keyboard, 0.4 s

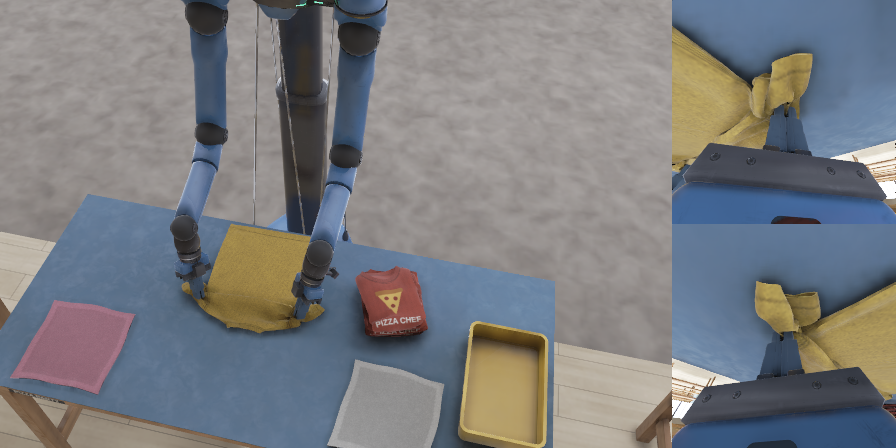R -395 1663 1112, 11 91 -41, 72 21 67, 3. L -84 1664 1043, -27 91 -32, 46 -18 -87, 4. Base. Camera 1691, 1 77 64, 100 -1 0

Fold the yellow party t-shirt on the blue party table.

R> a11 f1 s22 k1 x1 L> d1 s24 k1 j1 x2
